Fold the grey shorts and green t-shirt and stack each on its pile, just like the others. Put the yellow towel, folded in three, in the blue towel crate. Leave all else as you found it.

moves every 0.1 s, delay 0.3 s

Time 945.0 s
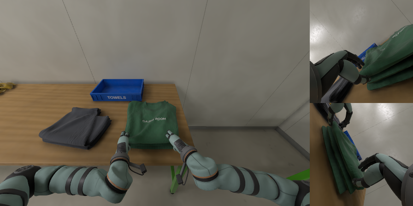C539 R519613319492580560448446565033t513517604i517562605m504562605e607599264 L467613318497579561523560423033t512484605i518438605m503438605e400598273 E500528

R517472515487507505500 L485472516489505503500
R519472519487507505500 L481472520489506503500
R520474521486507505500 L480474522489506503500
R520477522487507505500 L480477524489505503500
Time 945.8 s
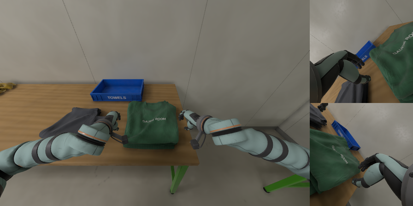C539 R532593329489593534466464587033t513517604i517562605m504562605e614579271 L457594329496592539509540409032t512483605i518438605m503439605e389580276 E500528

R514490529494507498500 L485490529493503499500
R512492527495506498500 L487492527494503500500
R509495523496504499500 L490495522495502500500
R507497517497503499500 L493496517496502500500
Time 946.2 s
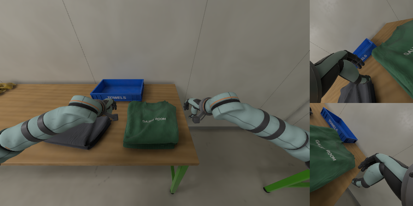C539 R541587343494597522477477595033t513517604i517562605m504562605e613571276 L448587343499597525504525403032t512483605i518438605m503439605e385570275 E500528

R504498508 L496497508
R501498501
hold
hold
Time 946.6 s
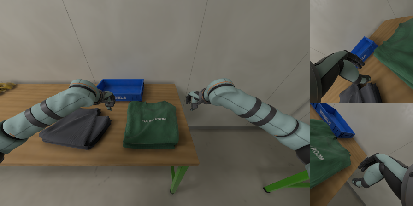C539 R544586352497599516482483597033t513517604i517562605m504562605e609568281 L444586352500598517500517402032t512483605i518438605m503439605e387568277 E500528

R500502508499502500500t500496500i500504500m500503500 L500503510499500500500t501503500i500498500m500497500
R500507517498504500500t500491500i500509500m500509500 L500508521498500500500t501508500i500492500m500491500
R500512524498504500500t500486500i500514500m500514500 L501513529497500500500t500513500i500487500m500486500
R500516527497505499500t500485500i500514500m500514500 L501515534497500500500t500515500i500485500m500485500
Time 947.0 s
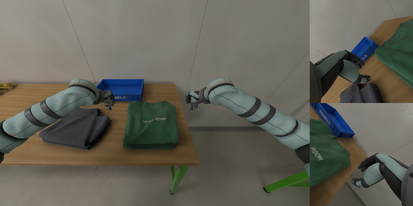C539 R545586352497599517482483597033t513517604i517562605m504562605e609568281 L444586352500598518500518402032t512483605i518438605m503439605e387568278 E500528

R500519527497506499500t500490500 L501517534497500500500
R499521526497506500500m500505500 L502519532496500500500t500506499
R499524523497506500500 L502519529497500500500
R499526520497506499500 L502521525497500500500
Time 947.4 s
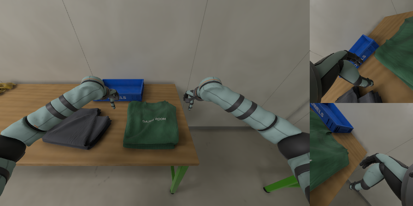C539 R545593364499599512490488599062t512502605i518577606m504577605e602570286 L444593366500599512500512401061t513497605i518424606m503423605e394570283 E500528

R499528516497505499500 L503522520497500500500
R499529514498503500500 L503522517498500500500
R499531511499501500500 L504522514
R499532508 L505522511500500500500
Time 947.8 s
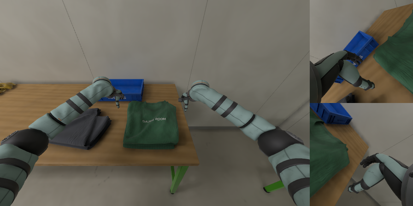C539 R544605374500600506499494600068t512499604i518579606m504580605e593574290 L445603379500600505500505400067t513501604i518421605m503421605e405573290 E500528

R499528505500500500500 L505519507499500500500
R499522503 L504514503
R499511500500500500500 L502507500
R500502499 L501501499
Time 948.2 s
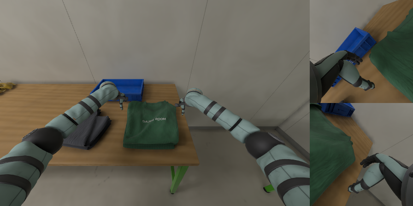C539 R544619379500600503500497600068t512499604i518579606m504580605e586579292 L447613385500600503500503400067t512501604i518421605m503420605e413575293 E500528

hold
hold
R498498498 L502498498
R495498498 L504499498
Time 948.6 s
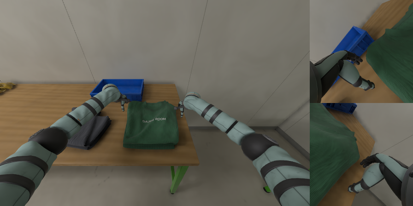C539 R543624380500600503500497600068t512499604i518579606m504580605e584581292 L448616386500600503500503400067t512501604i518421605m503420605e416576294 E500528

R493498499 L506500498
R491497499 L507500498
R490497498 L508500498
R490497498 L509500498
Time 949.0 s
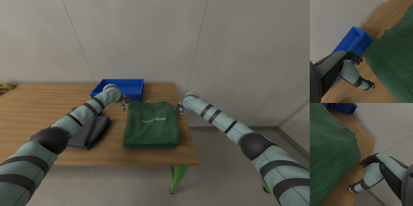C539 R542624380500600503500497600068t512499604i518579606m504580605e583581292 L449617386500600503500503400067t512501604i518421605m503420605e416577294 E500528

R490497498 L509500498
R490497498 L508500498
R490497499 L508501499
R490496499 L509502499
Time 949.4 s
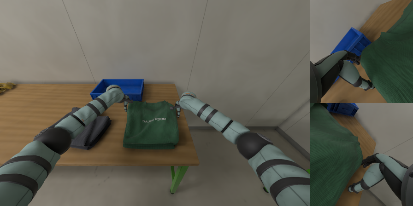C539 R537624380500600503500497600068t512499604i518579606m504580605e581581293 L453618386500600503500503400067t512501604i518421605m503420605e418577294 E500528

R490495498 L509502498
R490495498500499500500 L509501498
R491494499 L508501498
R492494499 L507502498
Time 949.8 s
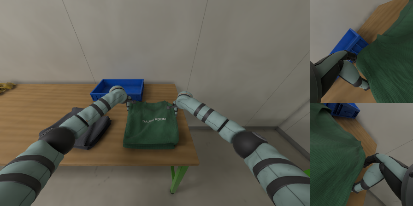C539 R534623380500600503501497600068t512499604i518579606m504580605e578581294 L456619386500600503500503400067t512501604i518421605m503420605e421578295 E500528

R492495498 L507502498
R493496498t501500500i502500500 L506502499t505501501
R495497499 L504503499500499500500t508501501
R496498499t503499500i504500500 Lt511500501
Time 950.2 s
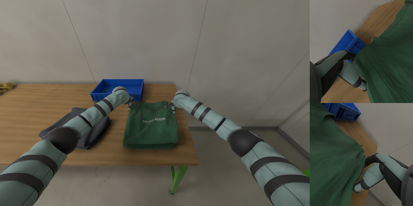C539 R530621380500600503500497600068t512499604i516580605m504580605e575580295 L459620386500600503500503400067t507500604i517421605m503420605e423578296 E500528

Ri505500500 Lt514500501i501499500
Lt515500501
Rt504499500i505499500 L502502498t517500501
Ri505499500 Lt518500501
Rt505499500 Lt519500501
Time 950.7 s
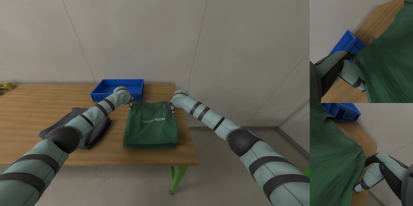C539 R529621380501600503500497600068t511499604i516580605m504580605e574580296 L460620386499600503500503400068t505501604i518420605m503420605e424578297 E500528

Ri504498501 Lt519501501
Ri503498501 Lt520501501
Rt506500501i502498501 Lt521501500
Lt519502500i499500500
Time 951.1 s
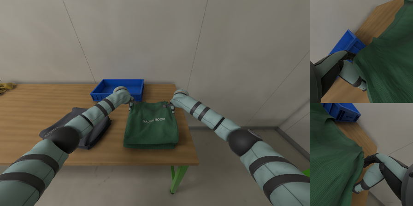C539 R528620380500600503500497600069t511499604i519580605m504580605e574580296 L460620386499600502500502400068t507500604i518420605m503420605e424578297 E500528

Lt508498501i499503500m500502500
Rt506500500i501498501 Lt505493501i499506501m500503500
Rt504500500i499497500m500499500 Lt505488501i500508501m500505500
Rt502505500i498495500m500498500 Lt506490501
Rt501509501i498492501m500496500 Lt507492501i500503500m500502500
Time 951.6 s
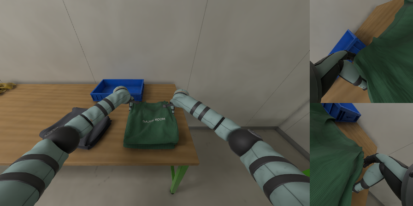C539 R528620380500600503500497600069t511499605i519580605m504580605e574580296 L460620386499600502499502400067t508500605i518421605m503421605e424578297 E500528

Ri499493501 Lt508495501i500501500
Rt502505500 Lt508497501i500499500m500499500
Rt502501500i500496500 Lt508498501
Rt503499500i500497500 Lt508499501i500498500
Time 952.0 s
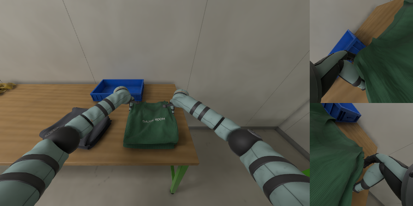C539 R528620380500600503499497600063t510502605i518579605m504577605e574580296 L460620386499600502500502400060t505498604i518426606m503425605e425578297 E500528

Li500498499
Lt508500501i500497499m500499500
Rt503499500
hold
Ri500498500
hold
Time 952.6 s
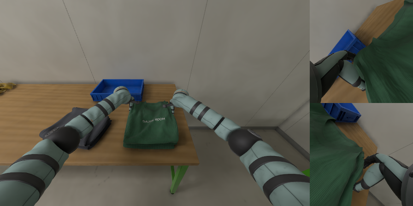C539 R528620380500600503499497600062t510503605i517578605m504576605e574580296 L460620386499600502500502400062t505499604i518425606m503424605e425578297 E500528

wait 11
R501498499 L501500499
R501496499499500501500 L500498499
R501495499t502499500 L500497499501500499500
R500495499 L502497498
R497496499 L505497497501499499500t505499500
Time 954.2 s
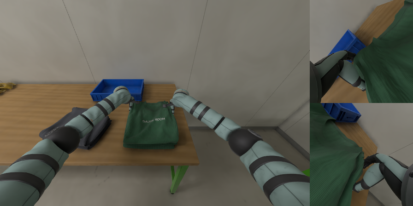C539 R528620380500600503499497600062t511502605i517577605m504576605e574580296 L460619386499600502500502400064t506500604i518423605m503424605e425578296 E500528

R494497498 L506498498
R492498498 L507499499
R492499498 L507498498
L504498498500500500500t501499500m500501500
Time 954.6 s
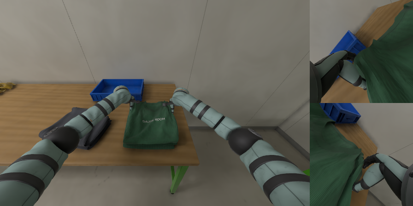C539 R527618380499600502499498600062t512502605i517576605m504576605e574579296 L461619386501600503500503400064t511500605i518423605m503424605e424578296 E500528

R499498499 Li500501500
hold
hold
R508498498e504497501 L492497499t501499500m500501500
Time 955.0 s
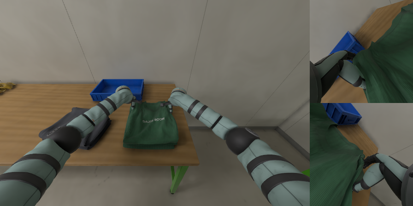C539 R525618380499600502499498600062t512502605i517576605m504576605e572579296 L464619386501600503501503400063t512499604i518423605m503424605e426578296 E500528

R516496498e511496499 L484495499
R521494498e514498498 L480492498i500501500
R523491498 L478489497t500499500e486493499
R521487497501500499500 L479485496500501501500t500501500i500498500m500497500e485492498
R518482496502499499500t500497500i500504500m500504500 L482480494501501501500t500503500i500496500m500495500
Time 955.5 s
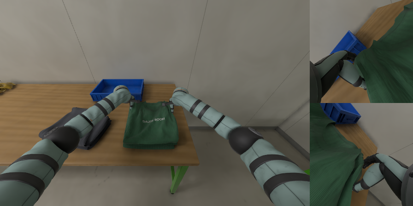C539 R528618380499600502500498600062t513502605i517576605m504576605e575578296 L460618386501600503501503400061t513498604i518424605m503425605e423577296 E500528

R514477493502498500500 L486477489502500500500
R511472490502498500500t500498500 L488473484503500500500
R508470488503498500500 L491472480503500500500
R506471487503497500500 L494472479503500500500
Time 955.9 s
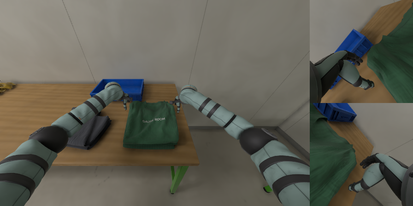C539 R536613379500600504499496600062t513502605i517576605m504576605e583577294 L452613385500600503500503400062t513498604i518424605m503424605e415575294 E500528

R504474485503497500500 L496474479503500500500
R503477484503497500500 L498477478502500500500
R502479483502498501500 L499479478502500500500
R501481483501498501500 L499481479502500500500
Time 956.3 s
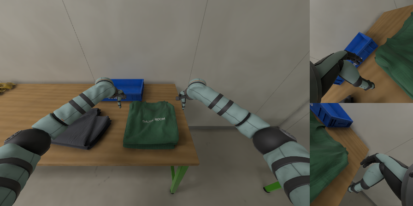C539 R541600375500600509495491600068t513499605i517580605m504579605e591573292 L447600377500600509500509400068t512501604i518421605m503420605e405573290 E500528

R500485484501498500500 L500485481
R500489487501498500500 L500488485501500500500
R500493492501499500500 L500493492
R500497497
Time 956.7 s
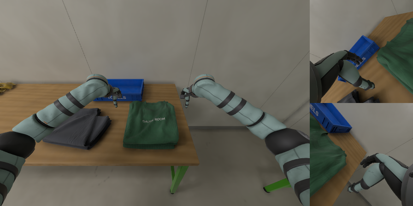C539 R542591368499599512491488599068t513499605i517580605m504580605e597570289 L446591368500599513500513401068t512501604i518421605m503420605e397570286 E500528

L500499499
hold
hold
B500502500
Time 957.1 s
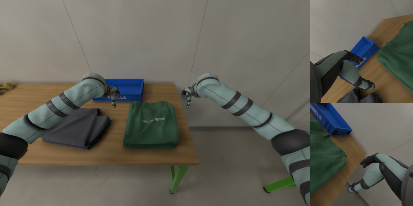C539 R542588365499599514490486598068t513499605i517580605m504580605e599570288 L446588365500599514500514401068t512501604i518421605m503420605e395569285 E500528

B500506500
B500511499
R498498499 B500515499
L497499499500500499500 B500519499
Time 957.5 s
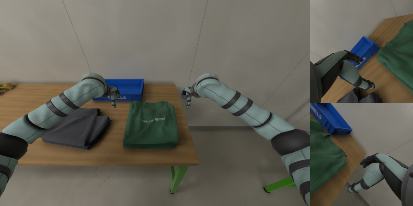C539 R542589364499599514490486598068t513499605i517580605m504580605e599570288 L446588365500599514500514401068t512501604i518421605m503420605e395569285 E500528

B500524498
B500528498
B500531498
B500535497
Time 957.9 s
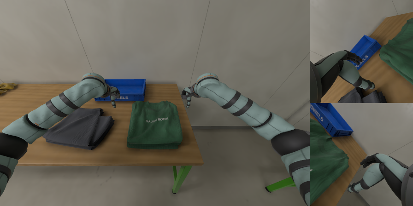C539 R542589365499599514490486598068t513499605i517580605m504580605e599570288 L446588365500599514500514401068t512501604i518421605m503420605e394569284 E500528

B500539497
B500543497
B500546497
B500550497
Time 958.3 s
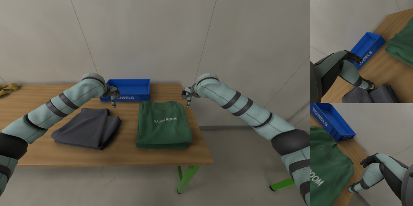C539 R542589365499599514490486598068t513499605i517580605m504580605e599570288 L446588365500599514500514401068t512501604i518421605m503420605e394569284 E500528

B500553497
B500556496
B500559496
B500561496
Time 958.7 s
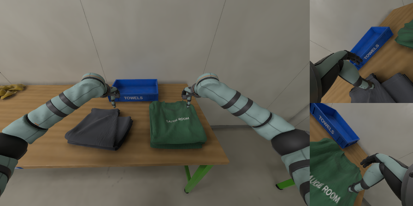C539 R542589365499599514490486598068t513499605i517580605m504580605e599570288 L446588365500599514500514401068t512501604i518421605m503420605e394569284 E500528

B500563495
B500565495
B500567495
B500569496
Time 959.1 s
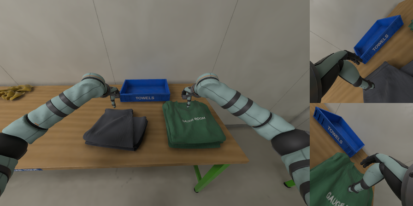C539 R542589365499599514490486598068t513499605i517580605m504580605e599570288 L446588365500599514500514401068t512501604i518421605m503420605e395569284 E500528

B500571496
B500572495
B500572494
B500573495
